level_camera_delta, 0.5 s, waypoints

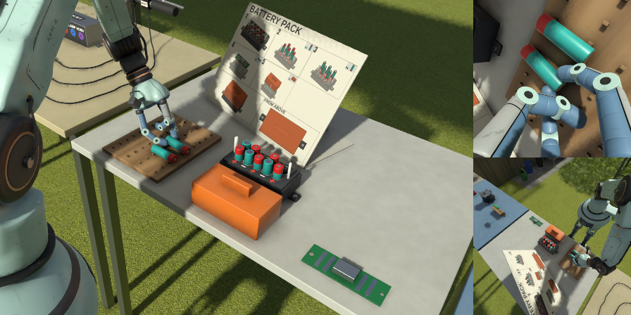R -125 626 901, 46 82 -35, -65 58 49, 24, tips 0 28 103, 16 6 145, -15 3 144. Base. Camera 662, 4 60 80, 100 -6 0

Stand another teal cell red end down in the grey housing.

R503473500502502501485t500500500i481498491m518500491 B500500500
